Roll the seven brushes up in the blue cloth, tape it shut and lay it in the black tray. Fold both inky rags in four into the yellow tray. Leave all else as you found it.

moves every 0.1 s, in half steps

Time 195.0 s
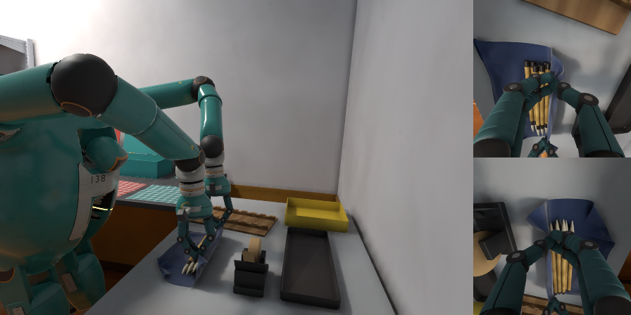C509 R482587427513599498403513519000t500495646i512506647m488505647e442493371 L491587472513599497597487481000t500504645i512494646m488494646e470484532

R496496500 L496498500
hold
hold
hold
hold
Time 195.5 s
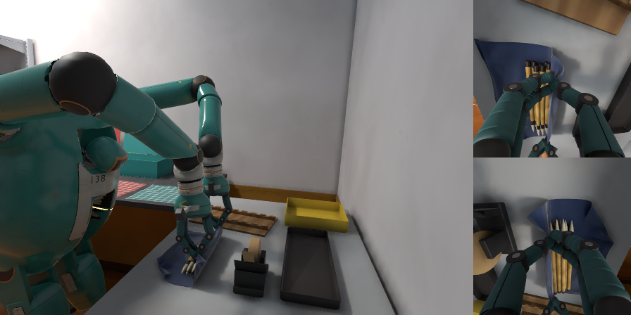C509 R481586427513599498403513519000t500495646i512506647m488505647e442492371 L490587472513599498597487481000t500504645i512494646m488494646e470484532

R498500500500500498500 L496500500500500498500
R496500502498500494500 L494500500498500494500
R492500502498500490500 L492502502498500490500e496486496
R488498503497500488500 L490502502497500488500e496484492
R488498501497500486500 L486502501497500486500
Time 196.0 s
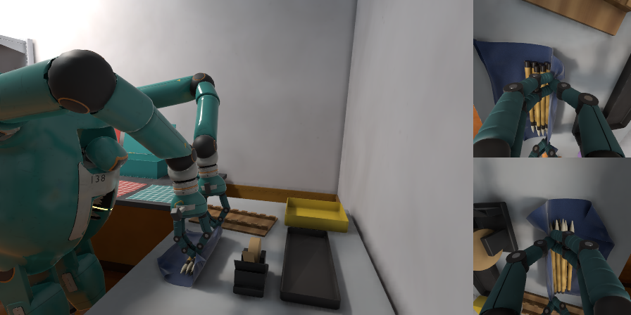C509 R480586427520598496404520519000t500495646i512506647m488505647e441491370 L489587472519598496596480481000t500504645i512494646m488494647e469482532

R486500503497500484500 L484502501497500486500
R486502503495500484500 L484502501497500484500
R484504503495500482500 L484504503497500482500e498494492
R486504503497500484500 L486504503497500484500e500498492
R488502503497500484500 L488502501495500484500e502504496
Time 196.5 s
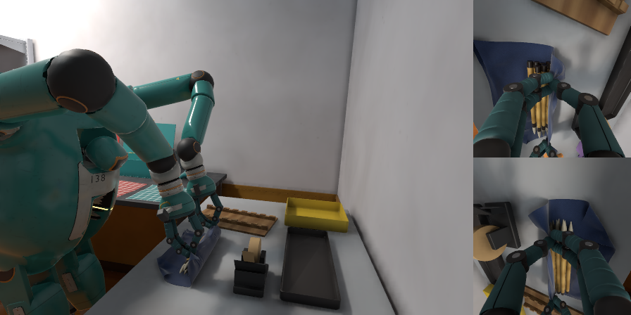C509 R476586428534594493408535518000t500495646i512506647m488505647e441492370 L485588473534594494592466482000t500504645i512494646m488494647e469480530

R490504502497500488500 L490504500497500488500
R494502502500500492500 L494502500498500492500
hold
L498502500
hold
hold
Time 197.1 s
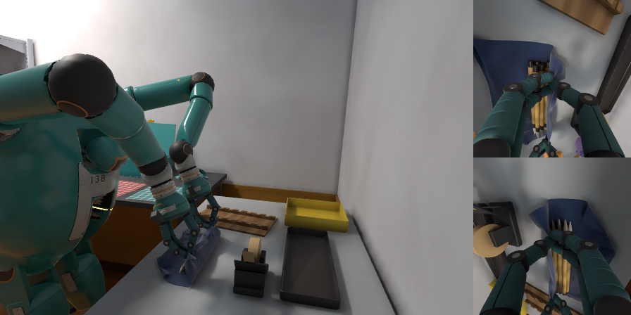C509 R475587428540591492410541517000t500495646i512506647m488505647e441493370 L484588473540592492590460483000t500504645i512494646m488494647e470481530

hold
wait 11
R498500500500500498500 L498500500500500498500
R496502500498500494500 L496502502500500494500
R492504498498500490500 L494504504498500490500
R490506500497500486500 L492506504497500486500
